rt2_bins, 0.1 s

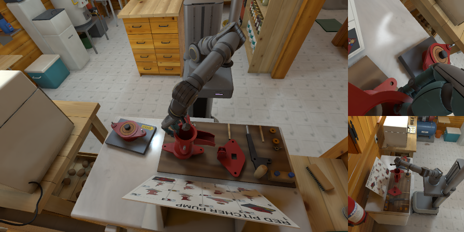R 528 -82 163, 0 30 -95, -2 -95 -30, 0, tips 13 34 104, 21 45 106, 5 47 106. Base. Camera 880 8 722, -61 -15 -78, -13 99 -9

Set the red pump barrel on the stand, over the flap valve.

0 128 129 128 128 128 128 255 128 128 128 128 128 128 128 128 128 128 124 128
